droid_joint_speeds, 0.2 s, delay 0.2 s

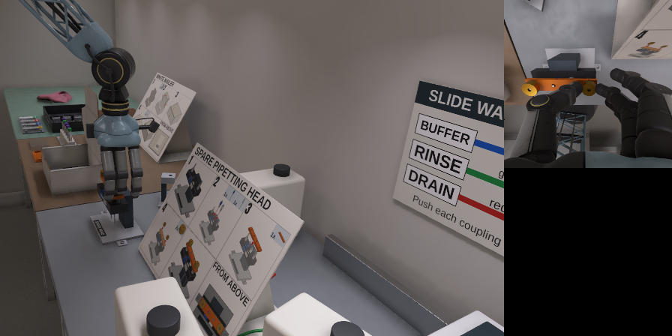R joints -6 34 -17 103 13 45 67, 714 -70 155, -1 0 -100, 11 -99 0, 21, tips 0 -21 176, 30 47 178, 0 23 177, -30 47 178. Torso joints 477. Camera 636 -1048 592, 38 85 -37, 92 -37 8

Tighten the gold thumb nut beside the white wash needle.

[-0.20, 0.07, -0.30, 0.00, 0.30, 0.04, 1.56, 0.96, 0.000, 0.000, 0.000, 0.000, 0.000, 0.000, 0.000, 0.000, 0.000, 0.000, 0.000, 0.000, 0.005]
